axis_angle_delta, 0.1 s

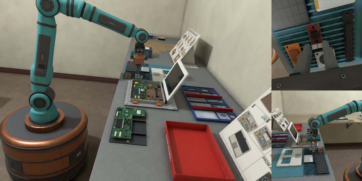R 174 620 36, 0 0 -100, 36 93 0, 23. Camera 1367 155 478, -84 33 -43, 32 94 9

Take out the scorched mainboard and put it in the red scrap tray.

position: 6.0 -1.7 1.2
